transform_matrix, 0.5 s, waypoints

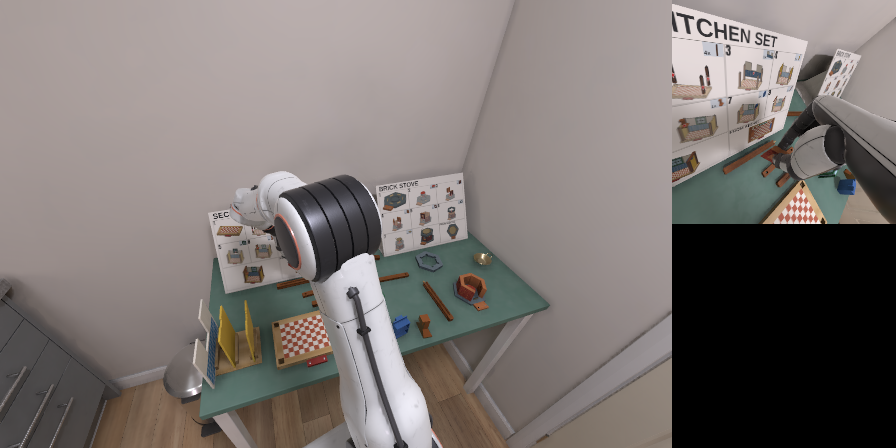R 659 -48 167, -5 5 -100, 36 -93 -6, 0, tips 21 54 176, 23 82 178, 9 64 89, -14 60 80, -31 59 72. Base. Camera 19 117 797, 71 -36 -61, -45 -89 0
matrix: 0.930 0.363 -0.050 0.659 0.365 -0.930 0.046 -0.048 -0.029 -0.061 -0.998 0.167; gripper: 0.000; thumb: 0.021 0.054 0.176; index: 0.023 0.082 0.178; middle: 0.009 0.064 0.089; ring: -0.014 0.060 0.080; little: -0.031 0.059 0.072
base: 0.000 0.000 0.000

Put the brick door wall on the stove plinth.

matrix: 0.772 0.632 -0.068 0.590 0.636 -0.768 0.080 -0.226 -0.001 -0.105 -0.994 0.200; thumb: 0.023 0.069 0.171; index: 0.025 0.068 0.173; ring: -0.015 0.060 0.080
